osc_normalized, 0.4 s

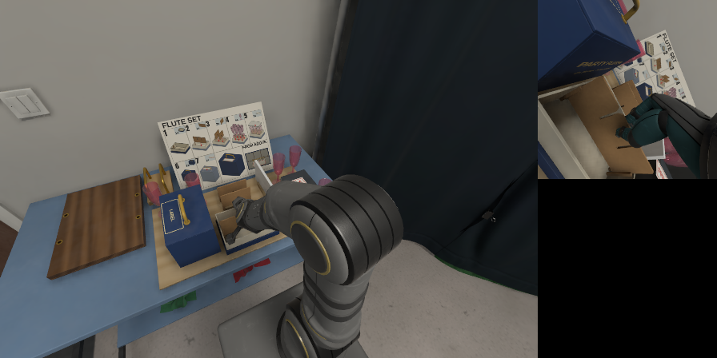R 432 13 917, 16 -24 -96, 98 13 13, 0, tips 14 33 103, 18 42 106, 4 42 105. Base. Camera 13 124 1512, 64 -30 -71, -42 -91 0

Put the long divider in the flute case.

[-0.002, 0.001, -0.054, 0.000, 0.000, 0.000, 1.00, 0.000, 0.000, 0.000, 0.000, 0.000, 0.000, 0.000, 0.000, 0.000, 0.000, 0.000, 0.000]
